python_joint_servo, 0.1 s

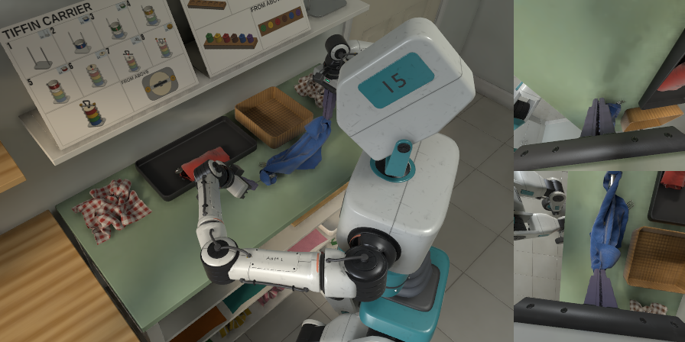R joints 129 85 -112 120 -78 104 -31, 335 -397 945, -1 0 -100, 92 -40 -1, 2. L joints 80 18 -91 75 119 -61 -67, 468 -86 835, -22 -63 -75, 93 -37 4, 3. Torso joints 286. Base. Camera 51 764 1942, 29 -61 -74, -90 -43 0
right.servo_j([2.245, 1.492, -1.947, 2.089, -1.368, 1.810, -0.544])
right.gripper.move(0.002)
left.servo_j([1.404, 0.311, -1.581, 1.304, 2.075, -1.063, -1.168])
left.gripper.move(0.003)
torso.move(0.286)
base.move(0.000, 0.000, 0.000)

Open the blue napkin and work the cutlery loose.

right.servo_j([2.218, 1.520, -1.958, 2.104, -1.402, 1.786, -0.559])
right.gripper.move(0.000)
left.servo_j([1.401, 0.301, -1.582, 1.307, 2.069, -1.053, -1.157])
left.gripper.move(0.000)
